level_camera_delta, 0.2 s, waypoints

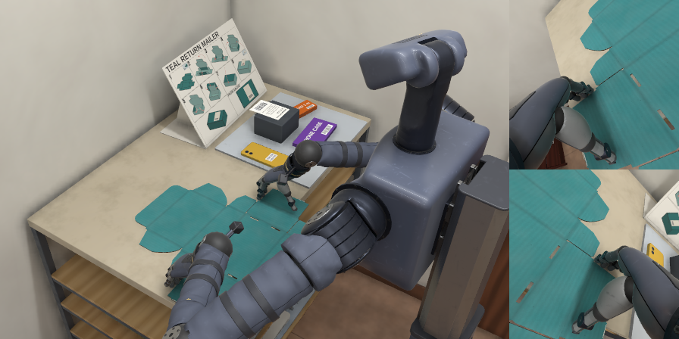R 68 1139 1238, 9 99 -6, -82 11 56, 96, tips 15 -12 123, 21 106 124, 3 105 125, -13 107 122, -28 104 102. L -143 1139 923, 9 99 -5, 82 -10 -56, 96, tips 15 12 123, 21 -106 124, 4 -106 125, -13 -107 122, -28 -104 102. Base. Camera 1980, 0 64 77, 100 0 0

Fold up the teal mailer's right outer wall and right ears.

R501490499499498498500t500500500i500500500m501495502r500500500 L504489495498498499500t500500500i500500500m500503500 B500500500
